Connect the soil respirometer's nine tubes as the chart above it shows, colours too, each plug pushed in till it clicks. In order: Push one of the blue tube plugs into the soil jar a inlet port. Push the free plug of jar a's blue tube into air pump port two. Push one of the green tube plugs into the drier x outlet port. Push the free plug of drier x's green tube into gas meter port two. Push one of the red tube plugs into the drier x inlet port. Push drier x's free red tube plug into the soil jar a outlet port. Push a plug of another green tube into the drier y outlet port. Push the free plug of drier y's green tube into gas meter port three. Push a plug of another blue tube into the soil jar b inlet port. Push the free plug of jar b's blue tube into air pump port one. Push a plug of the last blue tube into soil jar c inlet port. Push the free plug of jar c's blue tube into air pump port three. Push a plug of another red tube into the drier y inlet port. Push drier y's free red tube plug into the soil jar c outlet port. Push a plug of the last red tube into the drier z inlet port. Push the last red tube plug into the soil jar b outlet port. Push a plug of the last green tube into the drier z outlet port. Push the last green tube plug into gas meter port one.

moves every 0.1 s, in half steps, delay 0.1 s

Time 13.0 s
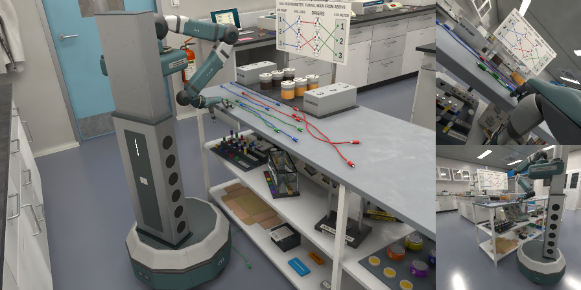C526 R493665672543588520583453529072t515488623i516606624m506544574e506569673

R500498500
R502490499
R503478501
R503466503499500504500
R507456510499498509500t500505501i500495501
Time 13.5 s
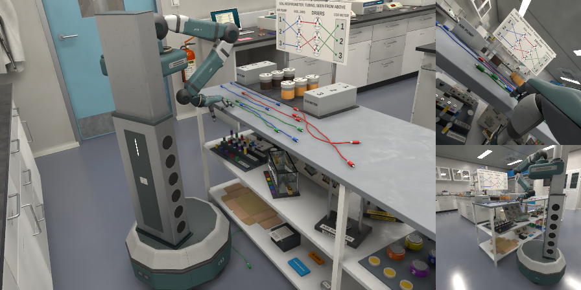C526 R493663672543588520583453529072t515488623i516606624m506544574e507566673

R519456521497498518500t500512501i500489501
R526460530494496527500t500513501i500486501
R529466533493496532500t500511498i499487494
R527470533491498532500t500510492i500487486
R527474533491498530500t500513484i500488483
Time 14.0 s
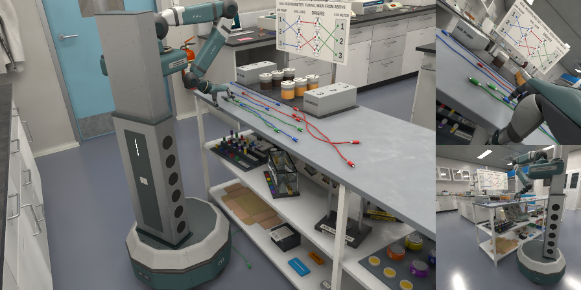C526 R498652678525595517590470533050t515502624i515589624m506544574e506537677

R527476531492498528500t500511485i501490489
R521480527493500523500t500508490i500497495
R517482522493500519500i500497499
R514486517494500514500t500503499
R510490512495500512500t500501500i500497500
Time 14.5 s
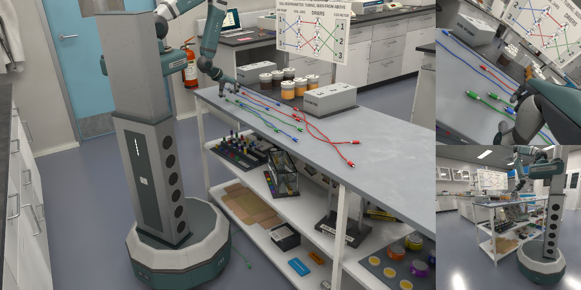C526 R503646686502599510593495535028t516517607i516576608m506544574e496510676

Rt501503499i501496499m500500498
Rt501501499i500501500m500500501
R500500500i500502500m500500501
Rm500500501
Rt500504500i500495500
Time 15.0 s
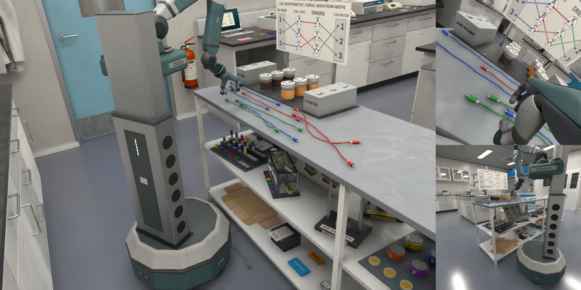C526 R505645687497600508594500535024t517520606i517574607m506544574e494506676

R505490496i500495500
R514476491497500499500i500495500
R528466483495502497500i500496500
R542464474492502496500t500503500
R561472466490500495500i500498500
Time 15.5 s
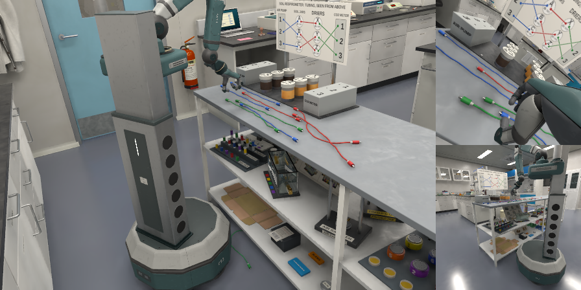C526 R508641685498600506594500535018t517523606i517569607m506544574e492501672

R574486456487498492500i500500501
R579498452485496492500t501501499i501497499m500500499
R579506452483496493500t501501500i500499500m500499500
R575512453484494495500t500502500i500496499m500500499
R568516457486494494500t500501501i500501501m500500501
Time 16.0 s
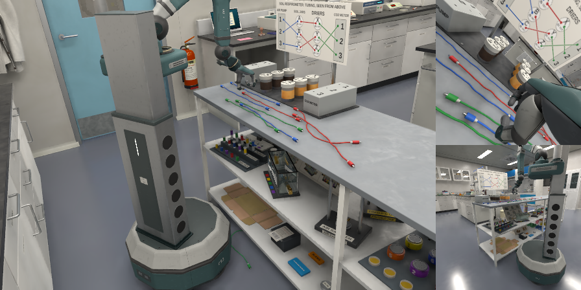C526 R527637674504600494593498537013t517526606i518566607m506543574e493497661

R561520462486494494500i500501500
R554524466488492495500m500500501
R544530473488492495500
R535534478491494497500
R529534485493496498500
